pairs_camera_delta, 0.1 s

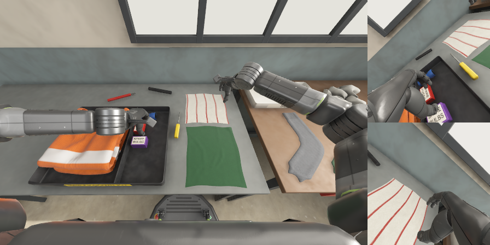R 212 -149 650, 0 52 85, 0 -85 52, 69, tips 15 5 124, 24 88 126, 6 89 125, -10 40 66, -22 39 60. L -177 20 552, 1 56 83, -4 83 -56, 48, tips 15 -15 124, 24 -78 125, 6 -78 126, -10 -40 66, -21 -39 59. Base. Head 0 50. Camera 562, 0 -60 -80

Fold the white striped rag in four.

R: position x=+5 y=-1 z=+2 rotation rx=-0.3 ry=-0.6 rz=-0.8 grip=-22 thumb thumb_x=+0 thumb_y=+12 thumb_z=+0 index index_x=+0 index_y=-12 index_z=+0 middle middle_x=+0 middle_y=-12 middle_z=+0 ring ring_x=+0 ring_y=+0 ring_z=+0 little little_x=+0 little_y=+0 little_z=+0 | L: position x=+17 y=-12 z=+10 rotation rx=-0.1 ry=+0.5 rz=+0.7 grip=-7 thumb thumb_x=+0 thumb_y=-4 thumb_z=+0 index index_x=+0 index_y=+2 index_z=+0 middle middle_x=+0 middle_y=+3 middle_z=+0 ring ring_x=+0 ring_y=+0 ring_z=+0 little little_x=+0 little_y=+0 little_z=+0 | base forward=+0 left=+0 turn_left=+0.0
